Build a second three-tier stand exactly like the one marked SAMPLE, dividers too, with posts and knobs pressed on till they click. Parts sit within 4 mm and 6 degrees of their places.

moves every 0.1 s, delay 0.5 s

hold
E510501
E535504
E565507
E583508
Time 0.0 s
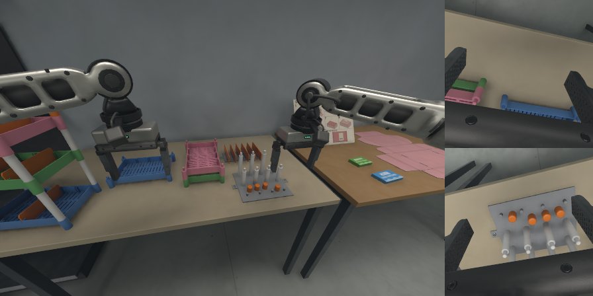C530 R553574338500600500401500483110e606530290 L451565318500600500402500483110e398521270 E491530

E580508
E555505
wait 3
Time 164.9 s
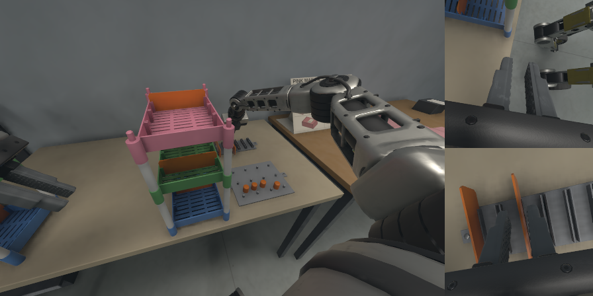C538 R509601405488588545597500526020e562532328 L438558281555582517528501404016e379529208 E470537

R500517499
R501523499
R501524499
R500520499
R500515499
hold
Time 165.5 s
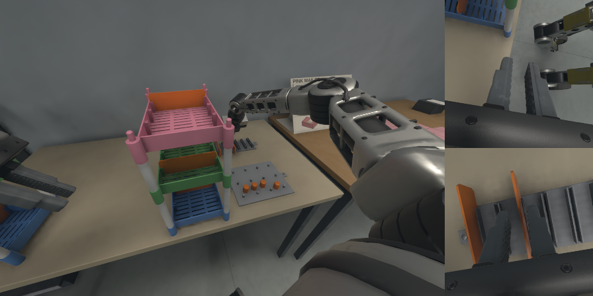C538 R509604405488588545596500526020e561533329 L438558281555582517528501404016e379529208 E470537

R500502500
hold
R500500500500499500480
hold
hold
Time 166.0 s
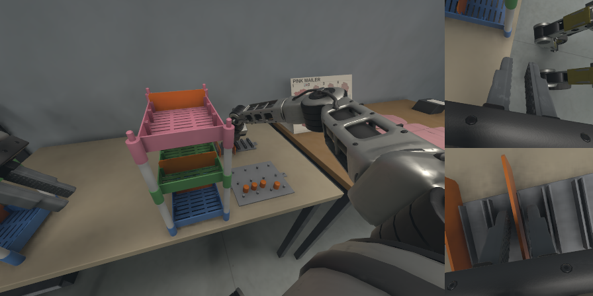C538 R510615405488588545597500526020e559538329 L438558281555582517528501404016e379529208 E470537

hold
R500495500
R500485499
R497471497500497500500
R494460494500492500500
R490453491500487500500
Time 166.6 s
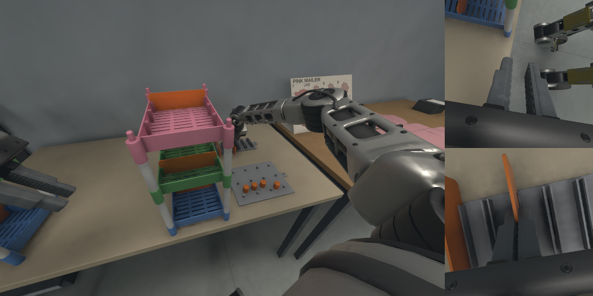C538 R509615405487588545596500527002e560539329 L438558281555582517528501404016e379529208 E470537

R488450488499485500500e512478495
R487448487499484500500e509478495
R487448487500483500500
R487449486500483500500
R487449486500483500500
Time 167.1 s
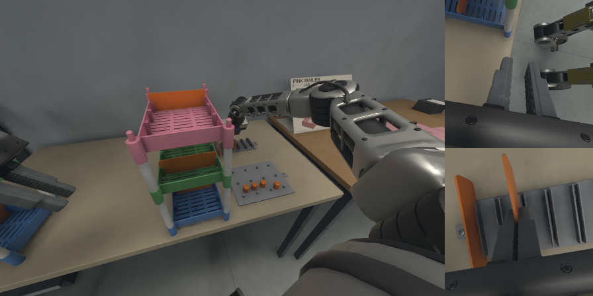C538 R508603403485588545595500532002e563534328 L438558281555582517528501404016e379529208 E470537

R487449485500482500500
R487450484499482500500
R488450483499482500500
R488451481500482500500
R488451477500482500500
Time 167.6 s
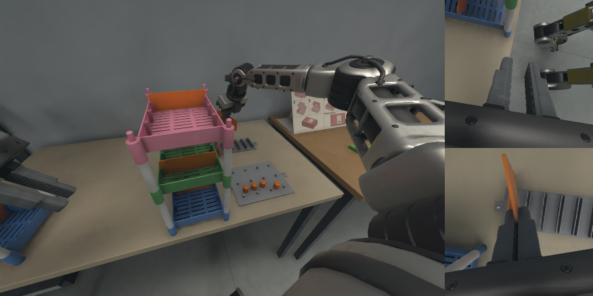C538 R501575396472588538580500560002e569523325 L438558281555582517528501404016e379529208 E470537

R489452474500483500500e492480495
R490455470500483500500
R491459466500482500500
R491465462499482500500
R489473458499482500500
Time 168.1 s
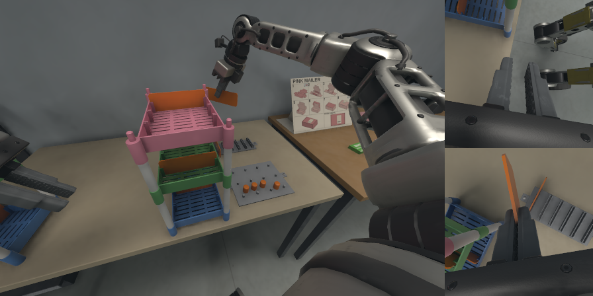C538 R495547387461588526556500583002e567515324 L438558281555582517528501404016e379529208 E470537

R485484455500482500500
R482494455500482500500
R479503455500482500500
R476511455499482500500e497501501
R476516457499483500500e495502502
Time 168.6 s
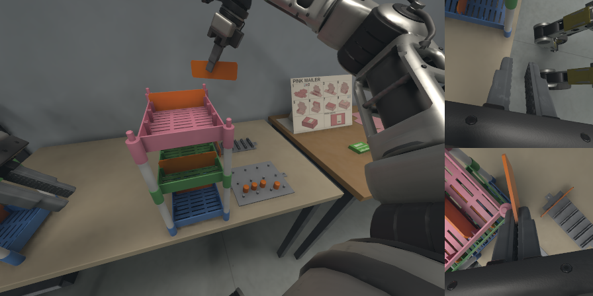C538 R490524370454588512525500597002e564506321 L438558281555582517528501404016e379529208 E470537

R479517462499484500500e494504503
R484516471500488500500
R489514482500493500500
R494510491499496500500
R498504497
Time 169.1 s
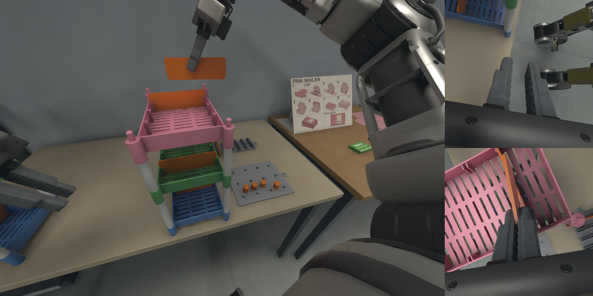C538 R479521345453588496491500600002e564505320 L438558281555582517528501404016e379529208 E470537

hold
hold
hold
R500502500
R500504500
